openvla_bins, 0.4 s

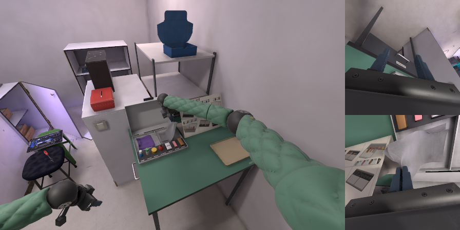R -3 39 1074, 28 68 68, -87 47 -11, 3. L -371 397 652, 7 57 82, -84 -41 36, 60. Base. Head -10 37. Camera 853, 0 -79 -61

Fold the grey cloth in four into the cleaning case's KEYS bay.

119 161 148 133 134 121 0 128 128 128 128 128 128 140 128 128 128 128 128
